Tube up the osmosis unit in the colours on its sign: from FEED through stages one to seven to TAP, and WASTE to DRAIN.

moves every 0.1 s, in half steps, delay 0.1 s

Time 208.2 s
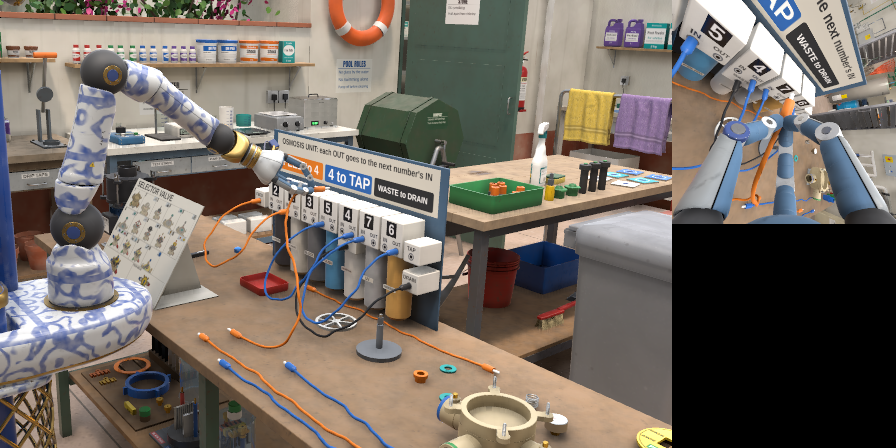C515 R481595708585549518542456420002t500491646i506503646m492507647e377525646

R433494613500488502500
R434502611500488502500i497498498
R430512611500486502500
R430528607500486502500
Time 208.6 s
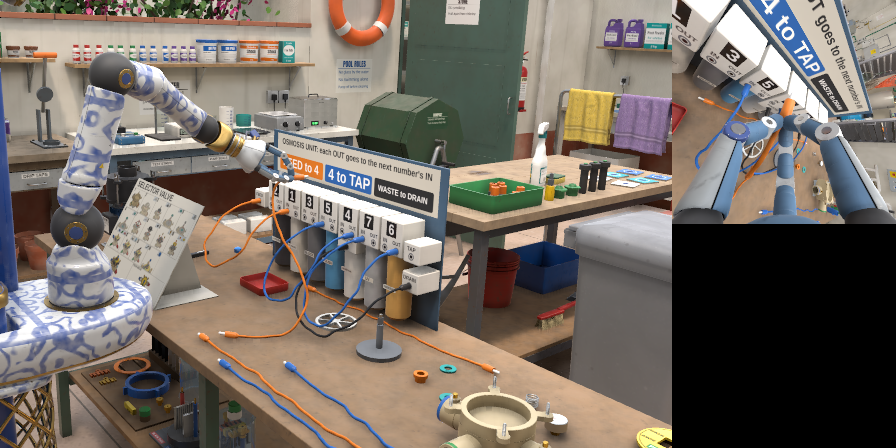C515 R466594732583550525549456424002t500491646i506503645m492507647e383528652

R430540601500486500500
R431550599500486500500
R431558597502486500500
R433566593502486500500
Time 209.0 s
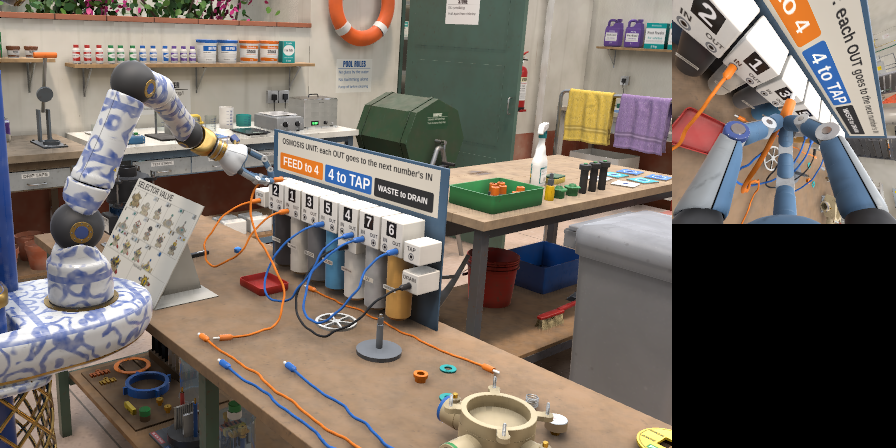C515 R451603754580551532556457430002t500491646i505503645m492507647e392534665

R439570588500486500500
R448572582500486500500t500506497i496497497m507493495e533554573
R459568573500488500500i495497497m509492494
R471562560502490500500t500507497i494496497m510492494
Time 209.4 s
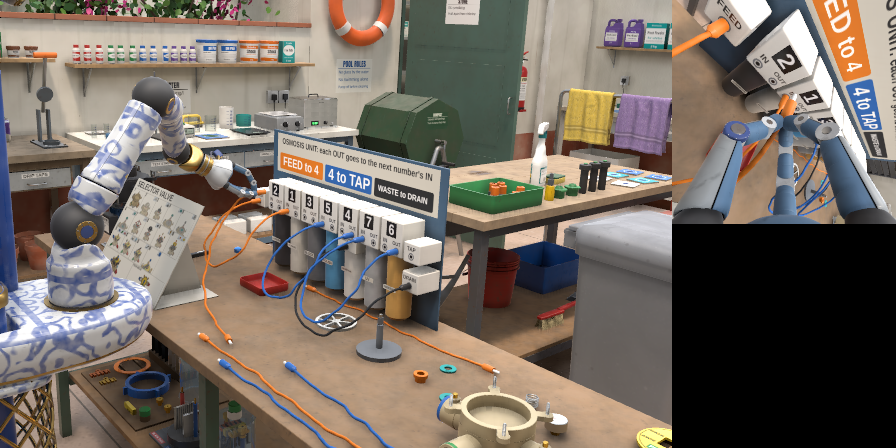C515 R439618773577551540562456435001t500491646i505503645m492507647e398545681

R484550547502492500500t500508496i493496496m511491493
R499538534t500509496i492495495m512491492
R506524523t500508496i495497496m510491493
R505510510t500505498i498499499m507493496
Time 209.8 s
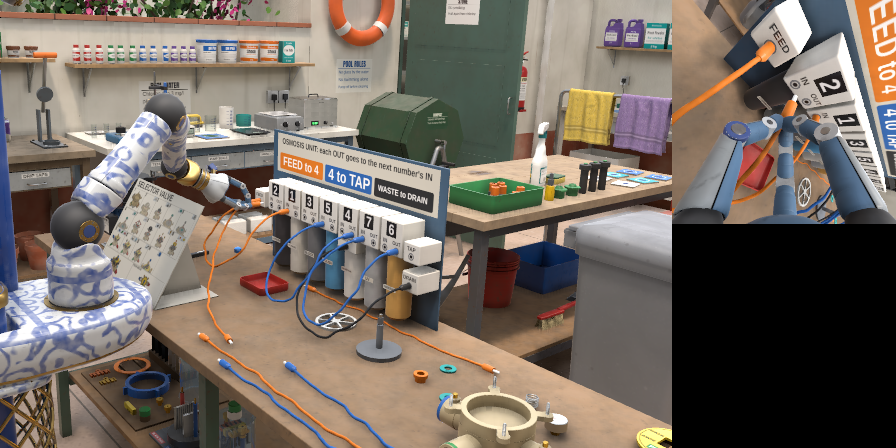C515 R437628782575550543565457437000t500492646i503502644m492507647e400552688

Rt500504498i500499499m505494496
Ri499499500
Rm506494496
hold
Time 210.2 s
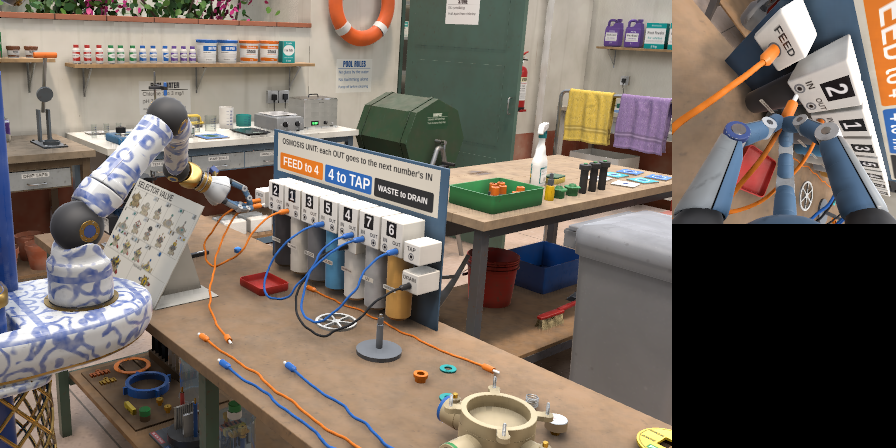C515 R437629783575550543565457437000t500491646i504502644m492508647e401553688

hold
hold
hold
hold
